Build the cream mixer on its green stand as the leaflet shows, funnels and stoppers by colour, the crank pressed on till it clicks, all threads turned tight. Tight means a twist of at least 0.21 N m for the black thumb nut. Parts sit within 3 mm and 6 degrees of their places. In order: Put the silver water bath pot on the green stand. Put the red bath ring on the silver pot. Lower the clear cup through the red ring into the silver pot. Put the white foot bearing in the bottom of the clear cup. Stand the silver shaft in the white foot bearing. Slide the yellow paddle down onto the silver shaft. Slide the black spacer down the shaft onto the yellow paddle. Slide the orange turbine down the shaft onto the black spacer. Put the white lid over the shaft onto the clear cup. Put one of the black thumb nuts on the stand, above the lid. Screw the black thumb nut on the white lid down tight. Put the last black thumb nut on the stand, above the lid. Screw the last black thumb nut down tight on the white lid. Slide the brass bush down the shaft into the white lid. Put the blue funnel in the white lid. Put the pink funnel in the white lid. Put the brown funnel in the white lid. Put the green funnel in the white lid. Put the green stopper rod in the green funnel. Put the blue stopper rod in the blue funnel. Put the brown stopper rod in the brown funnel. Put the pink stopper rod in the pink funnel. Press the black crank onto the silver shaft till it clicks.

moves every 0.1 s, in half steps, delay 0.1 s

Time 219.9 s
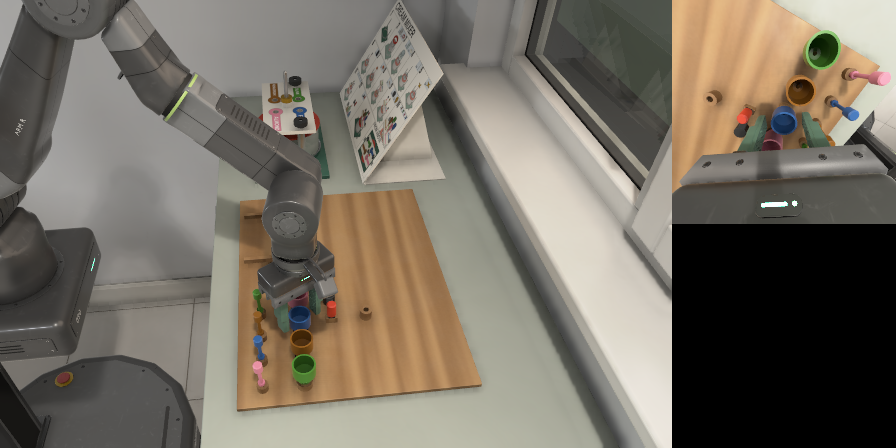C542 R487682395500600500419500441050e427556418

hold
R498498499500500500496
hold
R497498501500500500496
hold
R497498501500500500496
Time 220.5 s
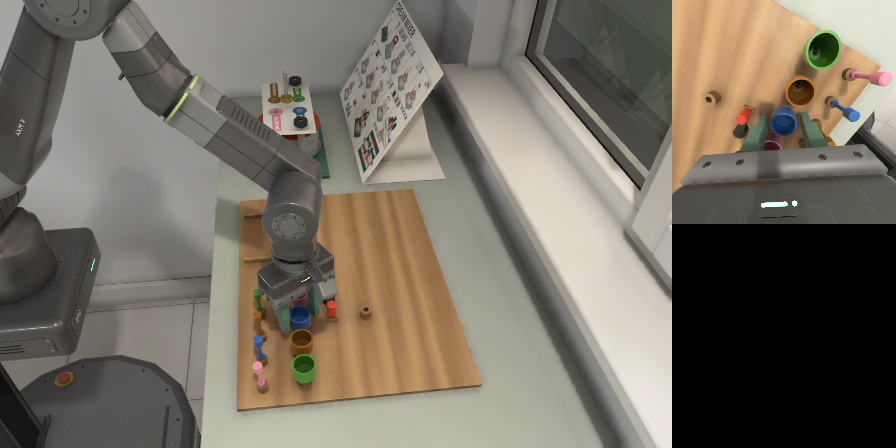C542 R487682395500600500419500441046e427556417

hold
R500498500500500500496
hold
R497500501500500500496
R497500501500500500496
R497498501500500500496
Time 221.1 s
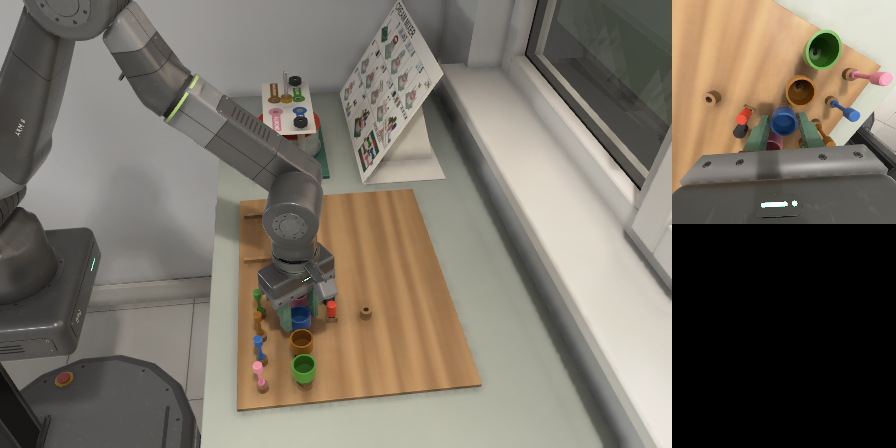C542 R487682395500600500419500441038e427556417

R498498499500500500496
R497498501501500498496
R499498502501500498496
hold
R498500499500500500496
R498500499500500500505
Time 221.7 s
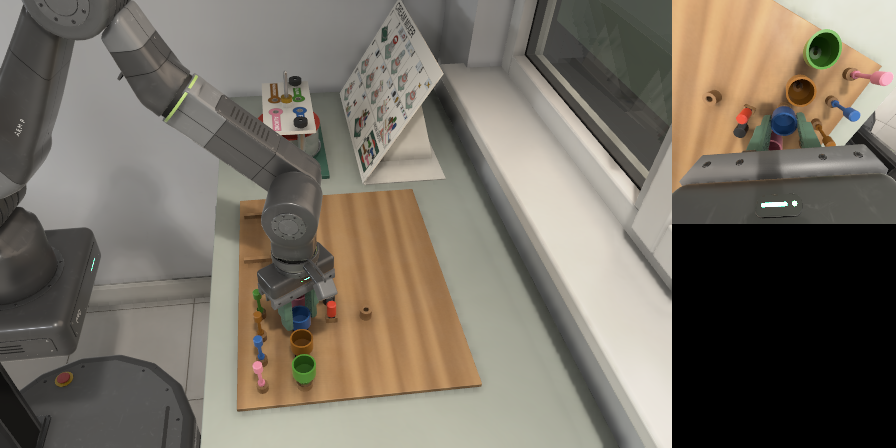C542 R487682396500600500419500441035e427556417

hold
hold
R497488501
R497472501
R498444504
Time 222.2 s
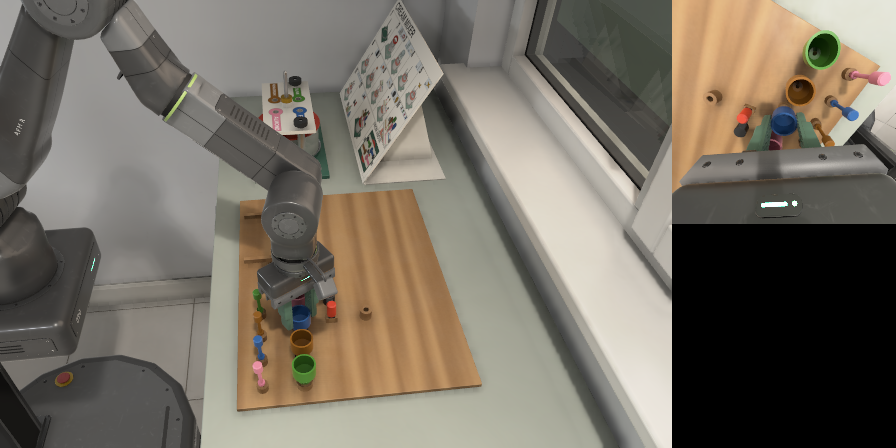C542 R487681395500600500419500441035e427556417

R499422508
R497410529
R497412555
R497424581
R496440594
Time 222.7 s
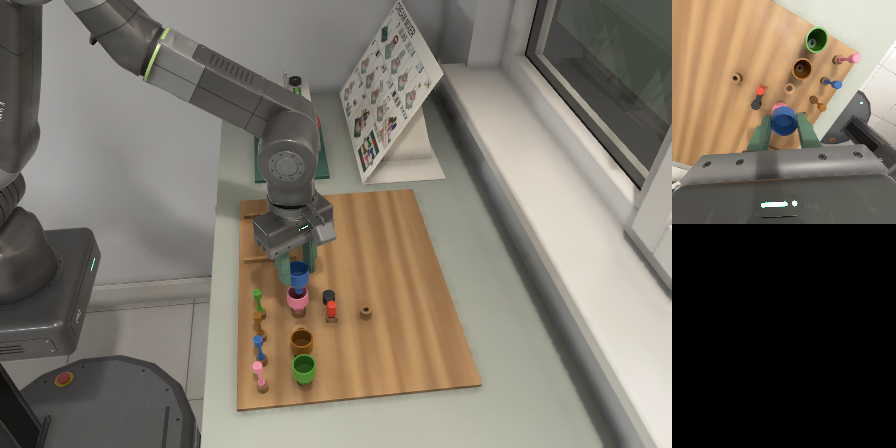C542 R487660404501600500419501441035e415547421

R495454602
R494462605
R495470608
R494472610
R494476610
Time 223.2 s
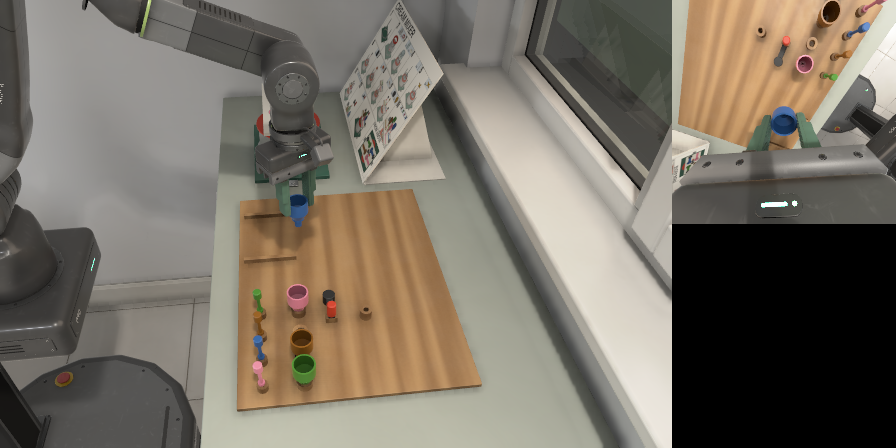C542 R486649431500600500419500441035e407543432

R494478610
R495482608
R495482608
R494484610
R496484611
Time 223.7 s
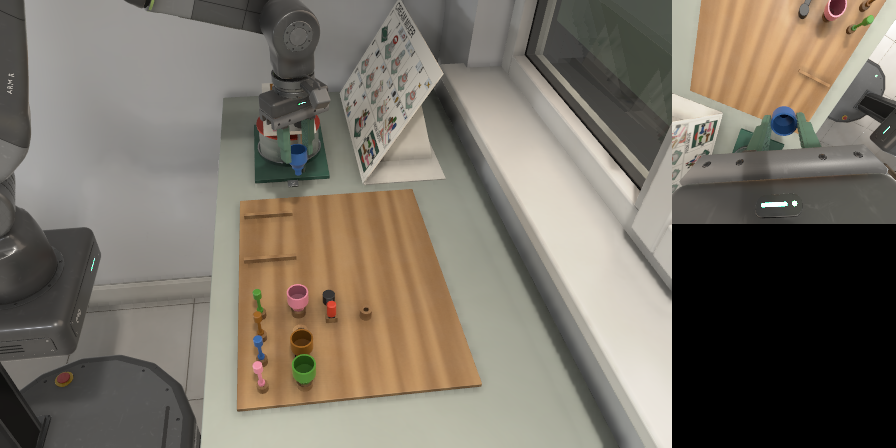C542 R485644461500600500419500441035e404543443

R496484611
R494484610
R494484610
R495484608
R495484608
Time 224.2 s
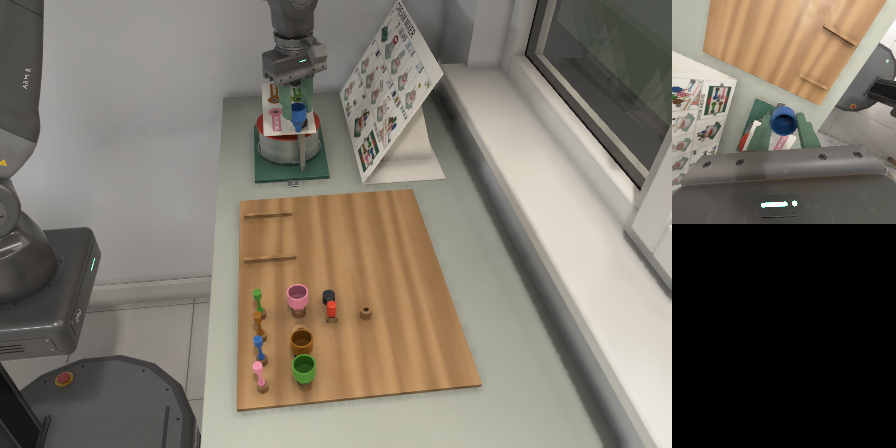C542 R484640491500600500419500441035e405547455

R495484608
R495482608
R496482606
R495488593
R496498574
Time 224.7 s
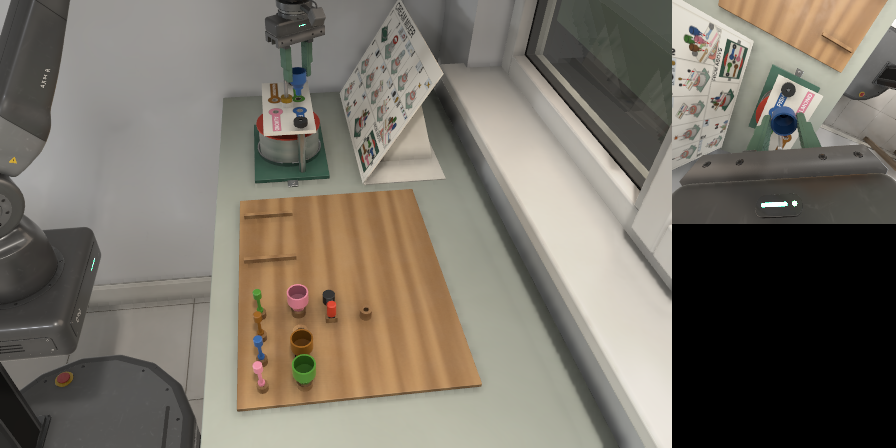C542 R483636521500600500419500441035e407554470

R497524544
R500546517
R499550502500500500500
R497538497
R497520497
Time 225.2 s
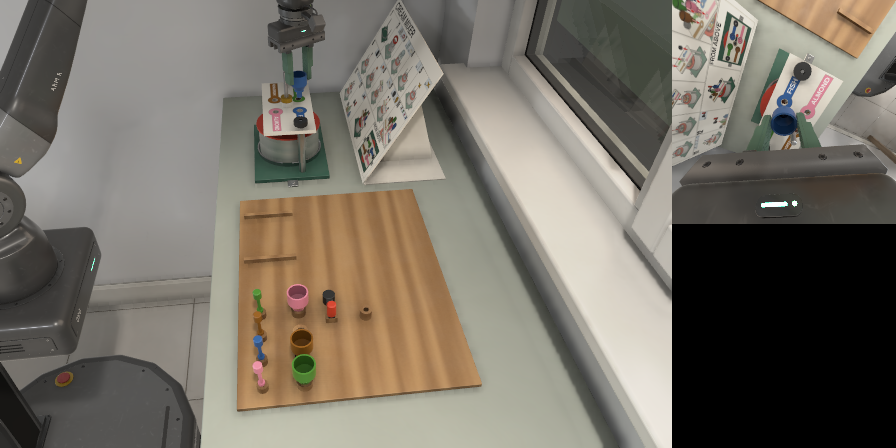C542 R483645529500600500419500441035e410561477

hold
hold
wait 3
R498496495
hold
hold
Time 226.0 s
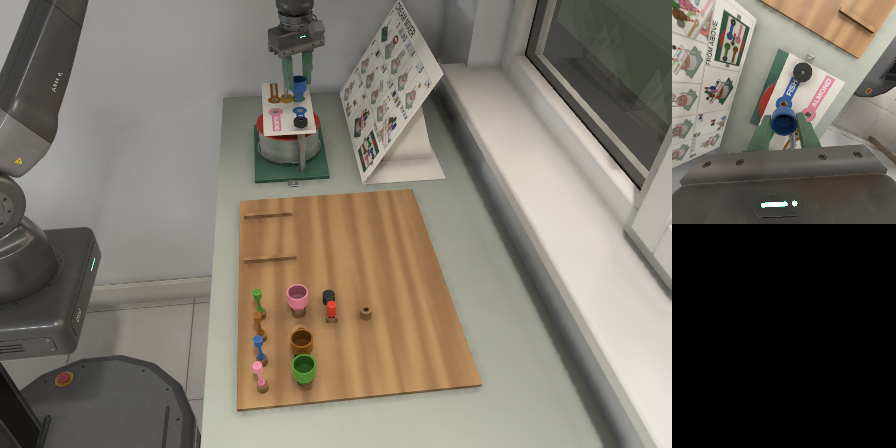C542 R483647529500600500419500441035e410561477

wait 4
R499508497
R499518497
R498524499
R498524499
R498524499
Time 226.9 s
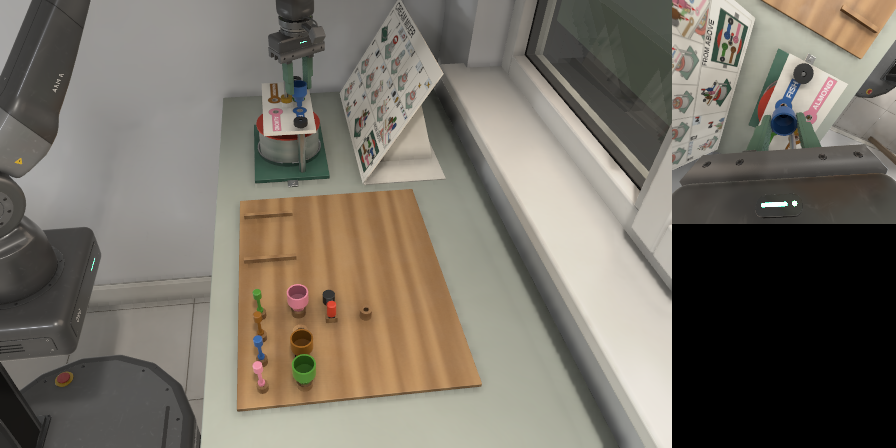C542 R483650529500600500419500441035e411562478

R499522497
R497518497
R497514497
R498506499
R498502499
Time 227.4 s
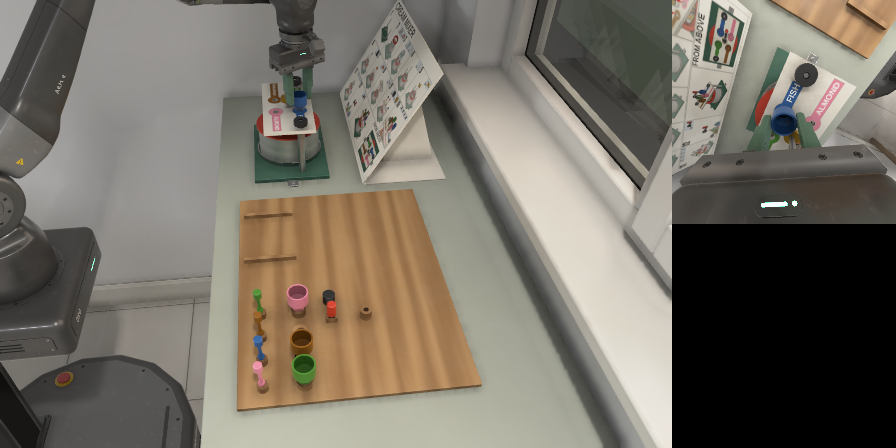C542 R483656529500600500419500441035e412563479

hold
hold
R499498497500500500510
R499498497500500500509
hold
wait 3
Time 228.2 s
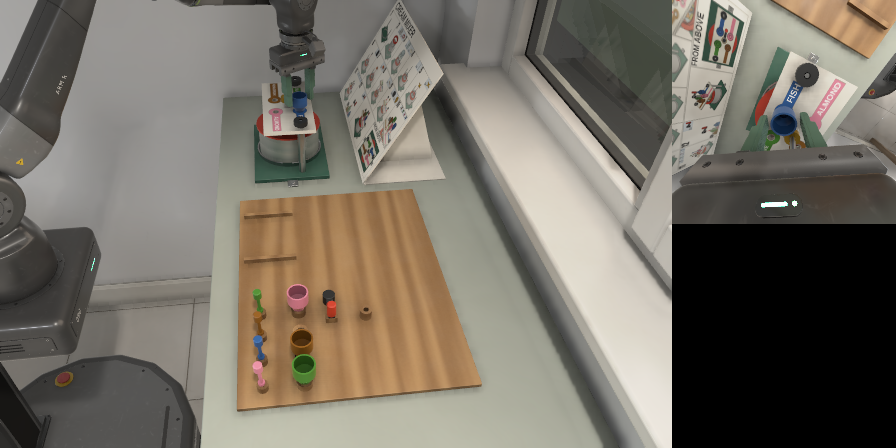C542 R483656529500600500419500441044e412564479

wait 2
R498482499
R496464498
R498450495
R497450486
R499466461500494500500
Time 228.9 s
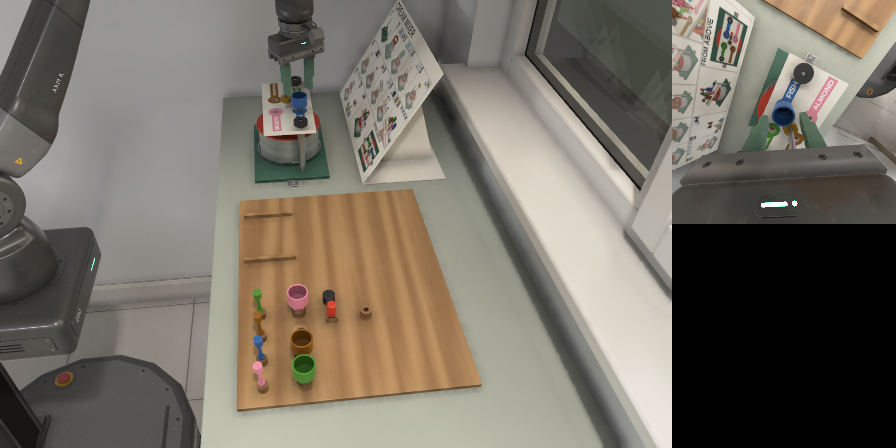C542 R483649528500600500419500441044e411562478

R501486434500488500506
R502500410500484500500
R501508397500480500500
R499510392500476500500
R501512392500474500500
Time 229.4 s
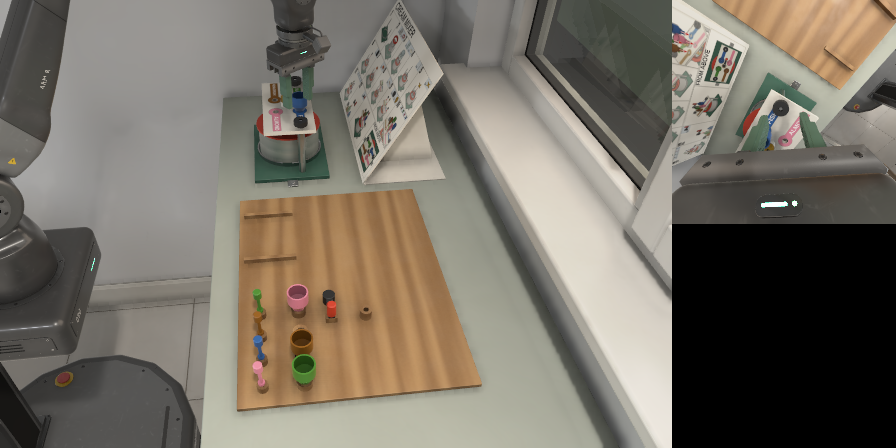C542 R483647508500600500428500430044e409554467

R501512392500472500500
R501514392500470500500
R501512392500470500500
R501514392498470499500
R500514394498468499500
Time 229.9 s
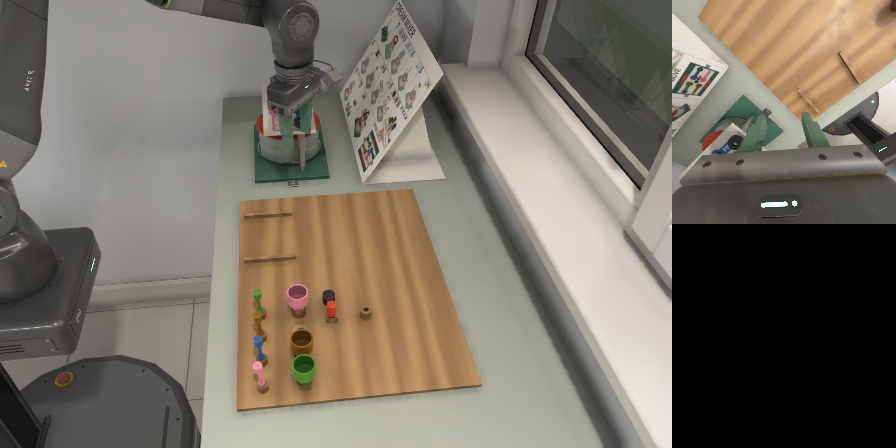C542 R484651479500600501450501414050e407548454

R500514394500468500500
R500514394500468500500
R501516392498468499500
R500516394498470499500
R502518395500470500500
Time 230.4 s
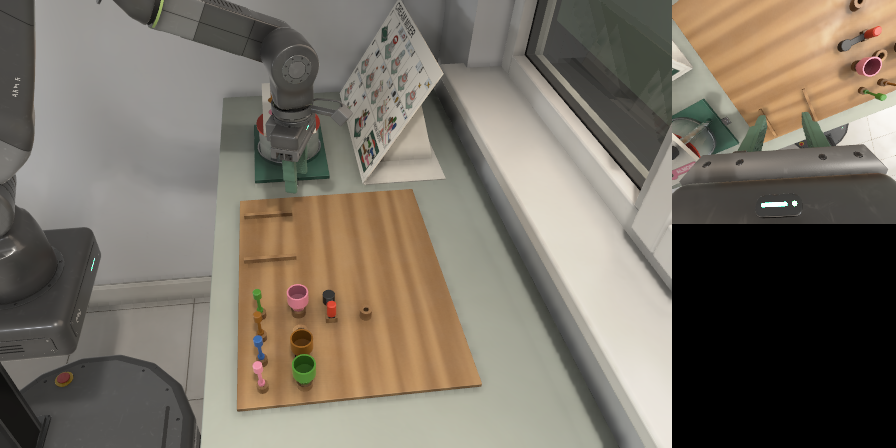C542 R485656451500600500477500403050e408545442

R502520395500472500500
R502522395498474499500
R499522396498474499500
R498526398498476499500
R500530405498482499500
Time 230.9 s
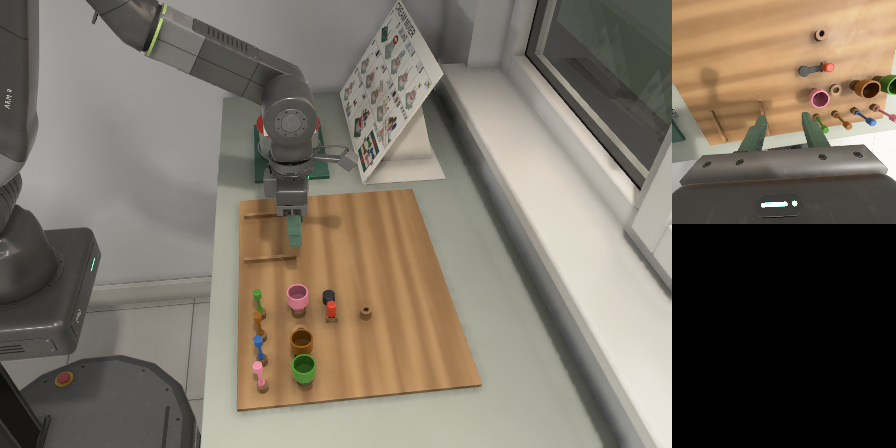C542 R485662423500600501502501400050e412546431

R501534418500486500500
R500530446
R499522471498498499500
R497510490
hold
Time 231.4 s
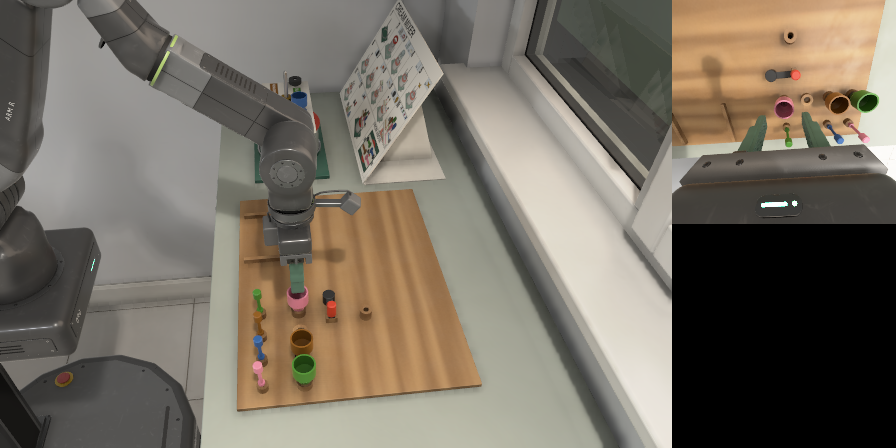C542 R486669407500600500511500401050e418549424

hold
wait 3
R498500504
hold
hold
hold
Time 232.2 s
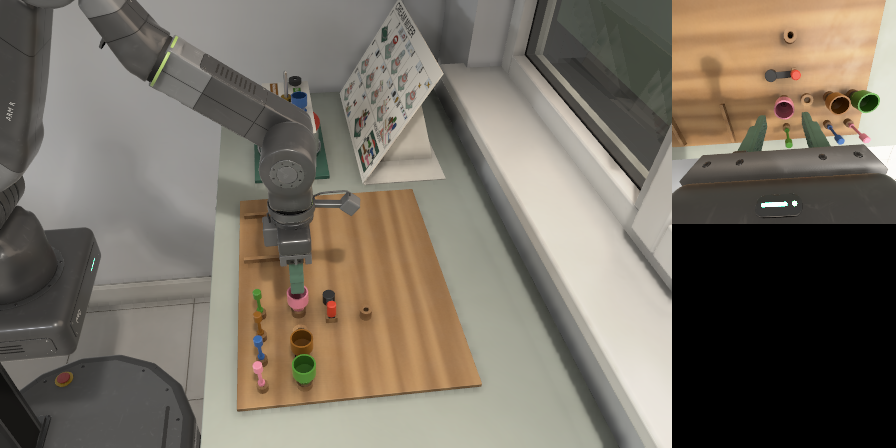C542 R486670407500600500511500401050e418549424

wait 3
R498512499
R498526499
R498542499
R498550499
R497544501
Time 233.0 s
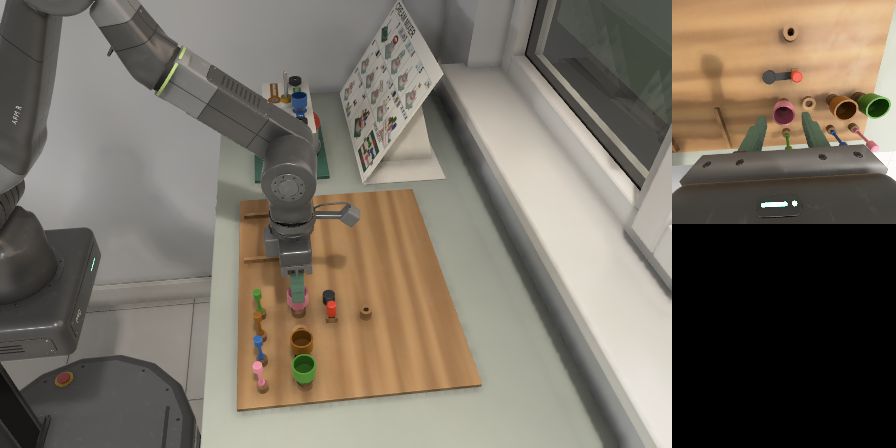C542 R486677407500600500511500401050e422552424

R497528501500500500500
R497512501
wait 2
R498498499500500500496
hold
R500498500500500500496
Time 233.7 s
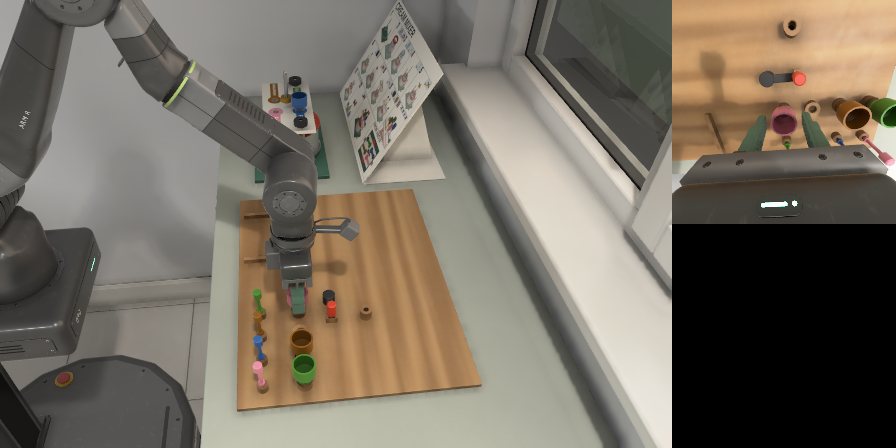C542 R486682407500600500511500401050e426555424

hold
hold
R497498501500500500496
hold
R497498501500500500496
R498500499500500500496
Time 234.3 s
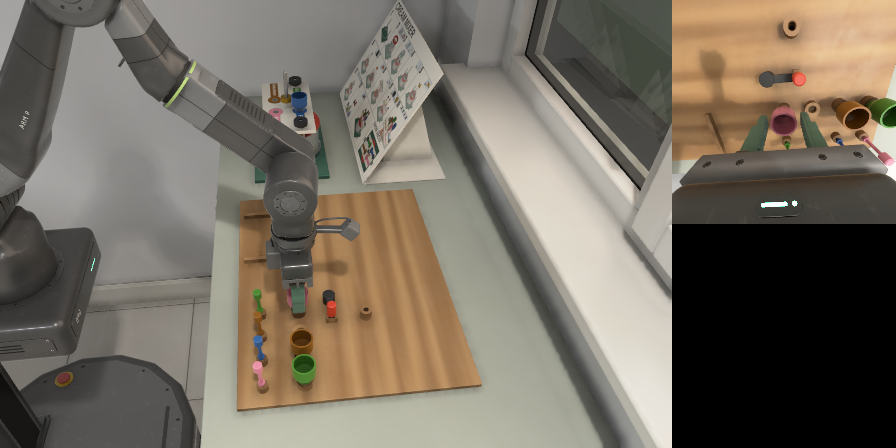C542 R486682407500600500511500401044e426555424

R498500499500500500496
R498498499500500500496
R497498501501500498496
R499498502501500498496
hold
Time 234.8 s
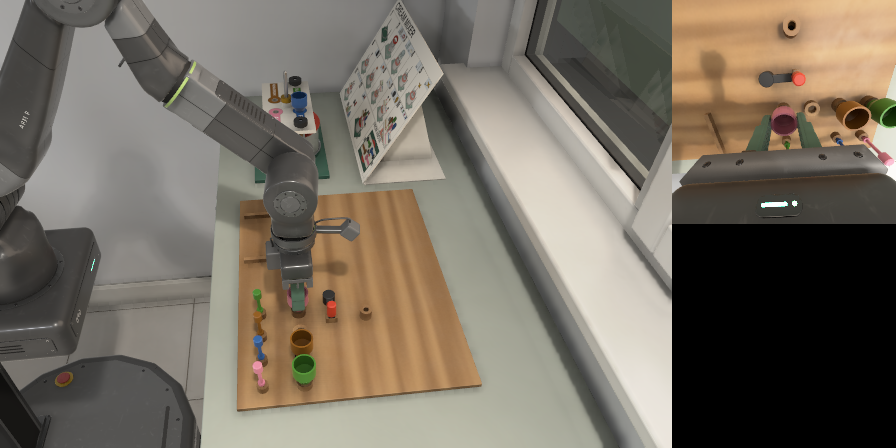C542 R486682407500600500511500401035e426555424

R498498499500500500496
R497498501500500500496
R497500501500500500505
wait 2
R498490499
R499476502
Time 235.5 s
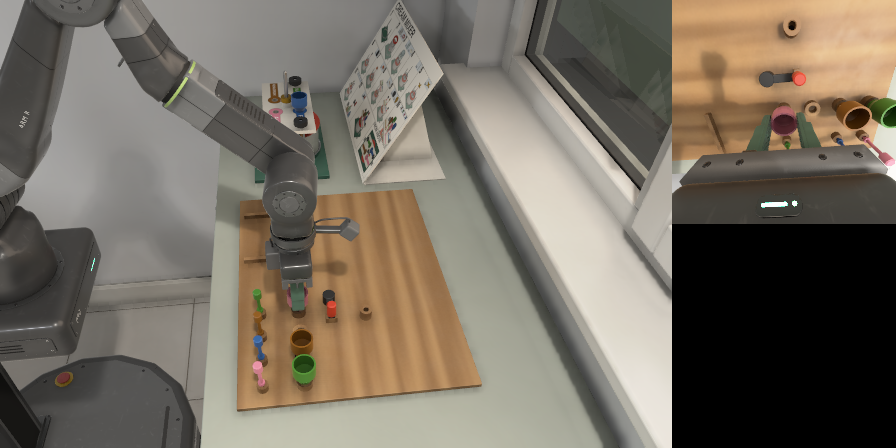C542 R486682407500600500511500401035e426555424

R497450507
R495430517
R493420543
R490422567
R487432585
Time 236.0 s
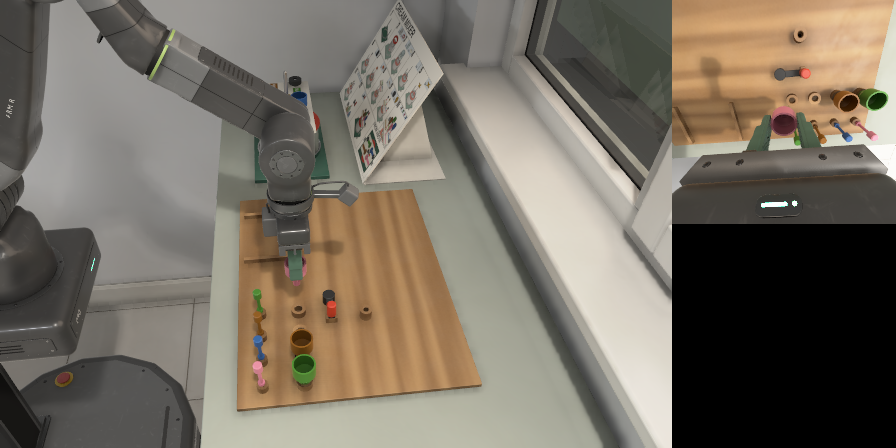C542 R485666414500600500511500401035e417548426

R486442593
R486452598
R484460602
R484464604
R484468604
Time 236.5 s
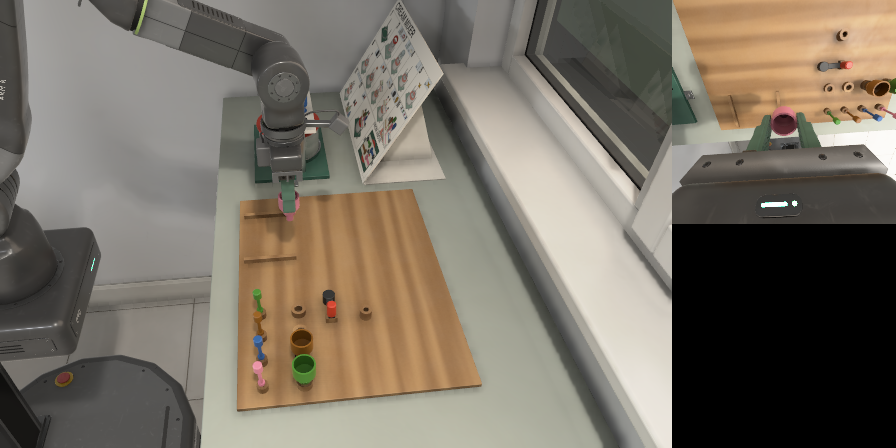C542 R482653439500600500511500401035e405543435

R484470604
R483474605
R485476606
R485478606
R485478606
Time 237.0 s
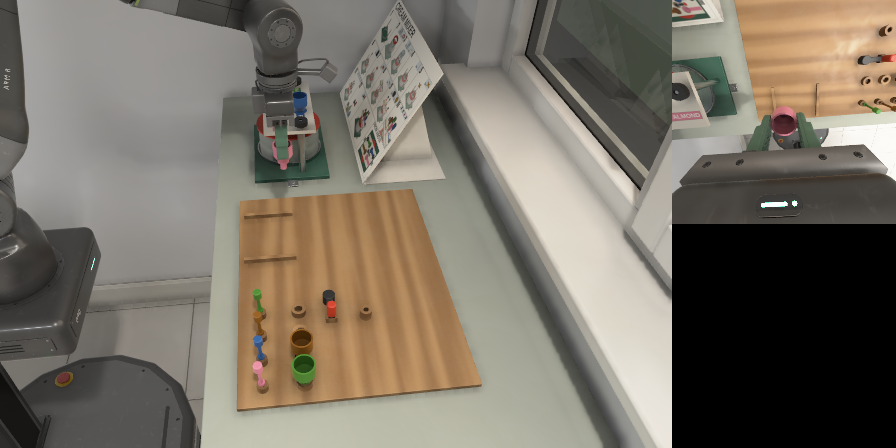C542 R477645471500600500511500401035e400542447

R483478605
R483480605
R485480606
R485480606
R483480605
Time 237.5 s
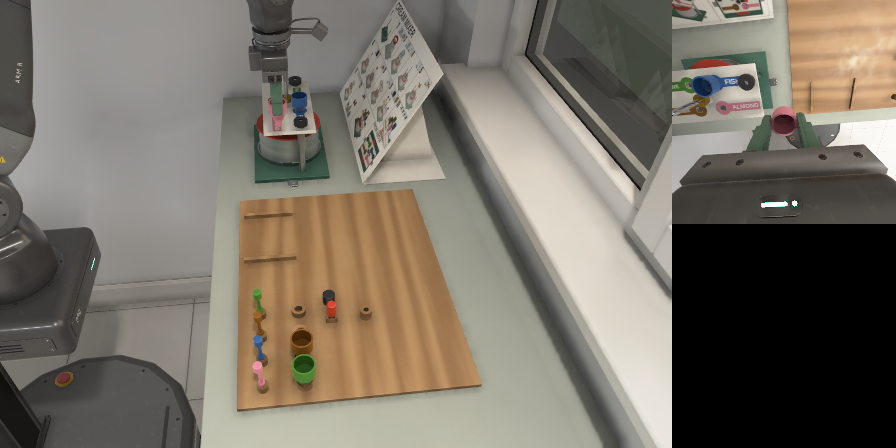C542 R474640497500600500511500401035e399544456

R483480605
R484480602
R487486590
R488498571
R492524540
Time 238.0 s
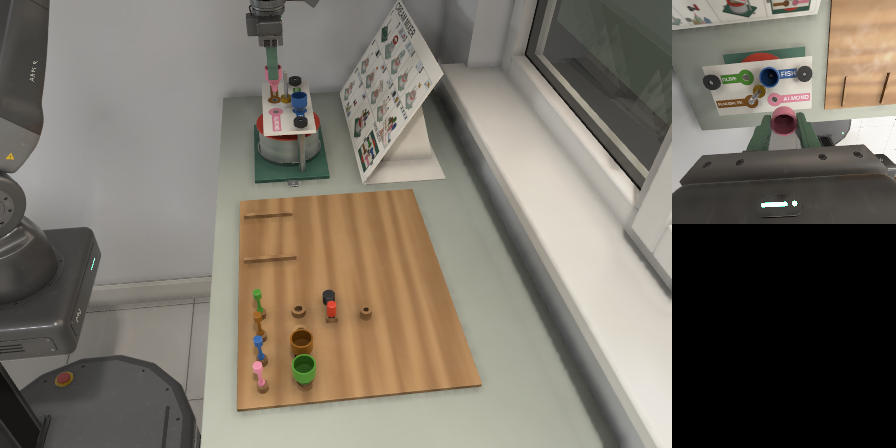C542 R470636524500600500511500401035e399550469

R497546514
R498548499500500500500
R499536497
R498518499
hold
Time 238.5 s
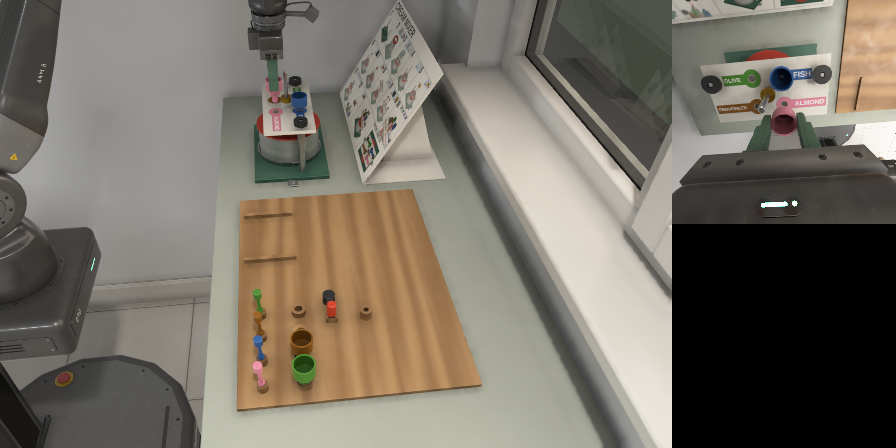C542 R470647528500600500511500401035e402554474

hold
hold
hold
R497498497
R498498495
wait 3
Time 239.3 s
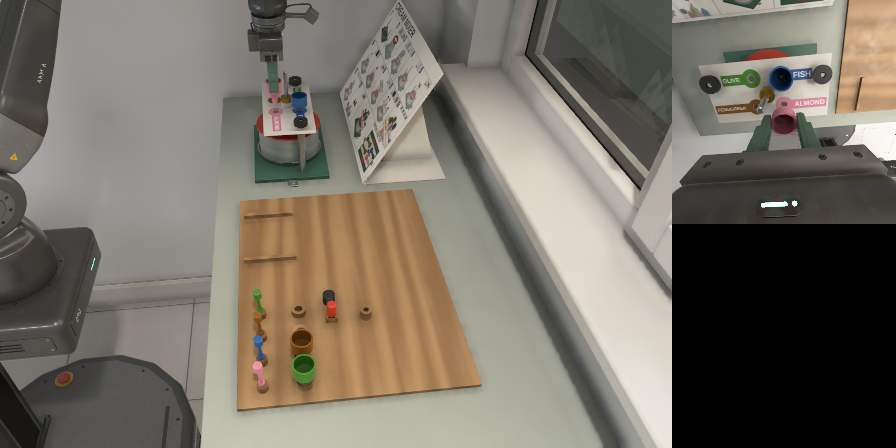C542 R470647527500600500511500401035e402554474

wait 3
R497508497
R498518495
R497522497
R499522497
R498522499
R499520497
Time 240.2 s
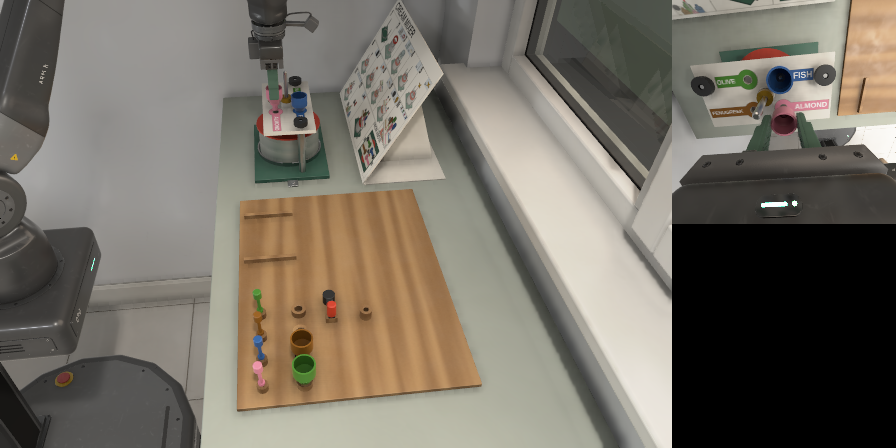C542 R469652527500600500511500401035e403555475

R496518498
R496516498
R498508499
hold
R499498497
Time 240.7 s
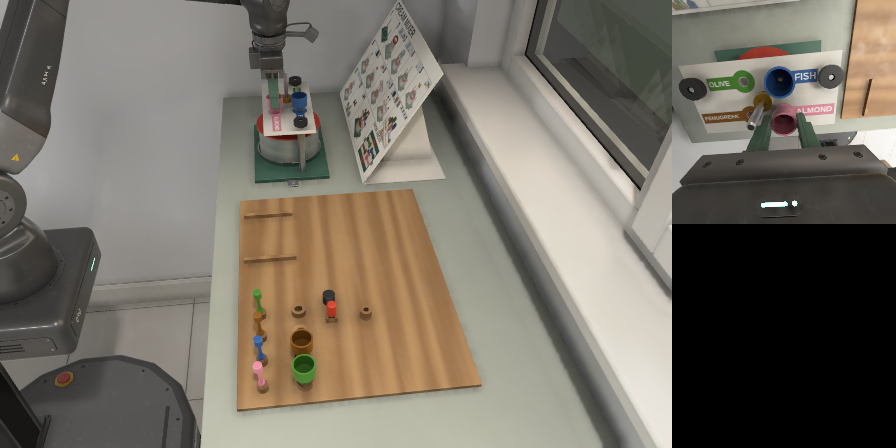C542 R469656527500600500511500401035e404556476

hold
R499498497500500500510
R499498497500500500509
hold
hold
hold
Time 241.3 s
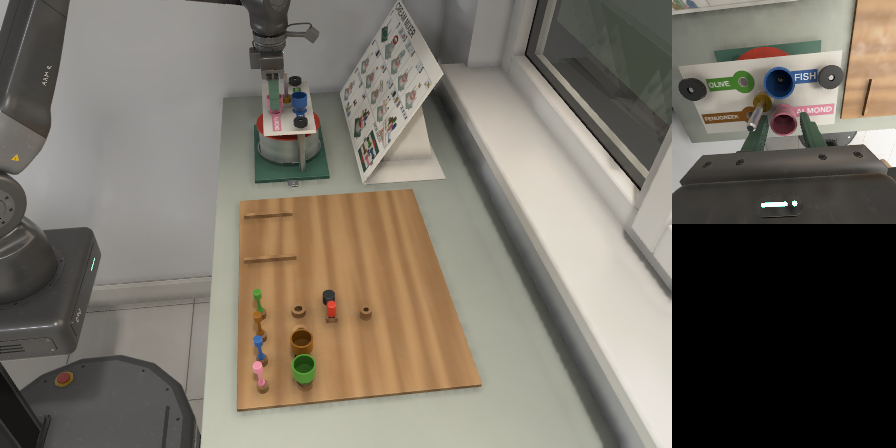C542 R469656527500600500511500401044e404556476

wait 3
R498476499
R498448499
R497420497
R498408495
R499420487
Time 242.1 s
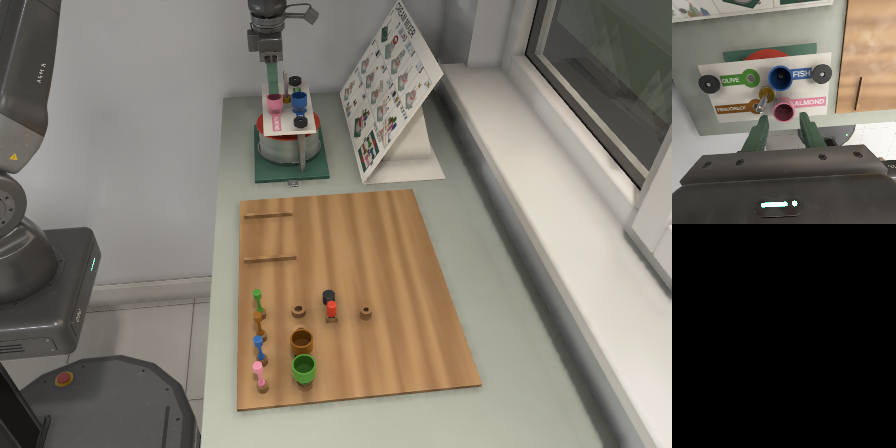C542 R469644527500600500511500401044e402554474

R502446473500502500500
R506476442500508500500
R510498411500514500506
R511510394500518500500
R513514389500520500500
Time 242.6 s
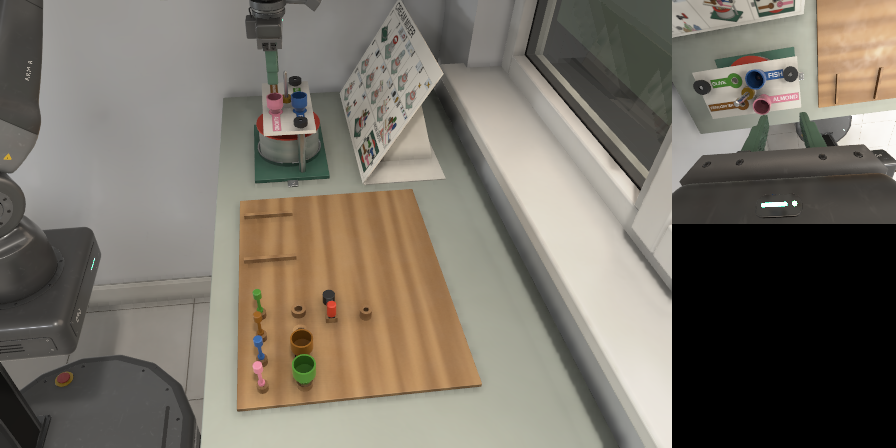C542 R471636513500600500504500400044e399548465

R512518386500522500500
R512518386500522500500
R512518386500524500500
R513518389498526499500
R513520389498528499500
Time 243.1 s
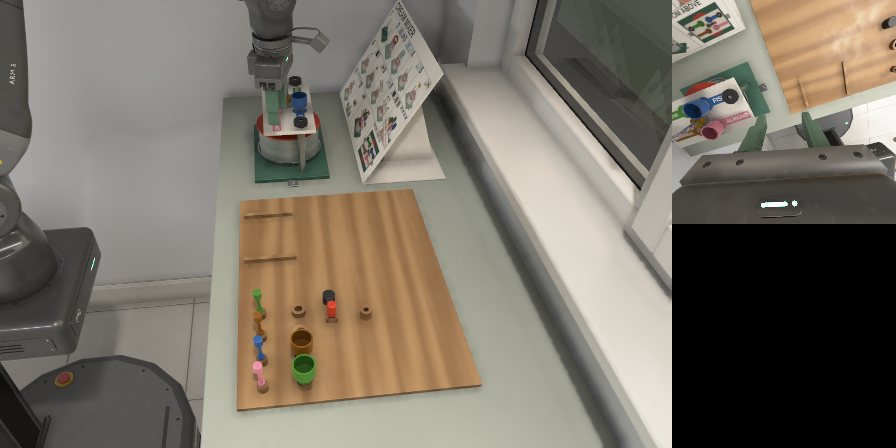C542 R475641483500600501482500402050e398543451

R513520389500528500500
R512520386500528500500
R512520386498528499500
R513520389498528499500
R512522391500528500500
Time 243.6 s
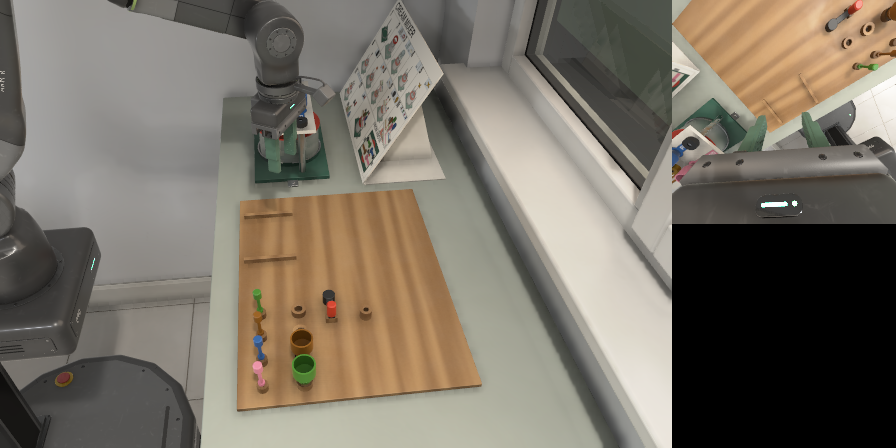C542 R479647453500600500457500409050e400541441

R512522391500528500500
R513524389498528499500
R513524389498526499500
R510526390498524499500
R512526391498524499500
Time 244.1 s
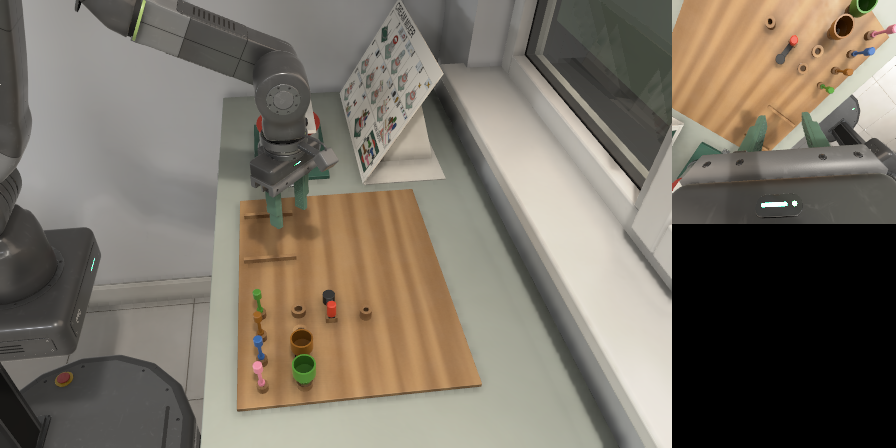C542 R483653423500600501436500423050e406543431

R512530392500524500500
R512532392500522500500
R513534395498518499500
R510538401498516499500
R510540411498512499500
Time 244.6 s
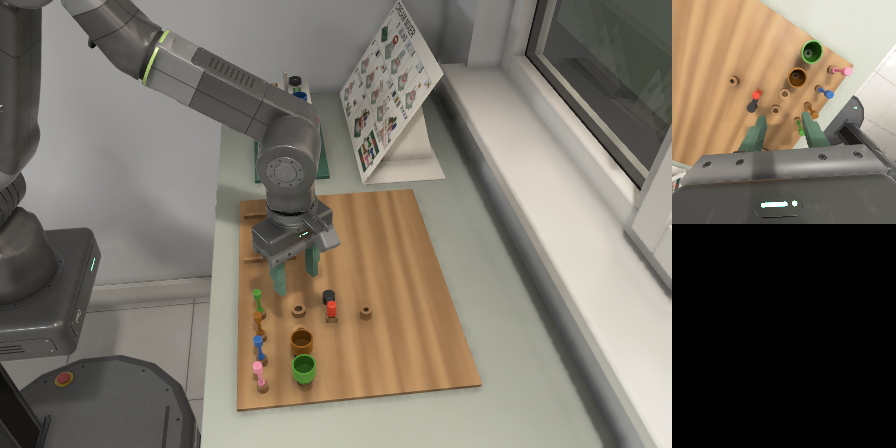C542 R487662394500600500422500437050e415548419

R505536439
R502526468498502499500
R500512489
hold
hold
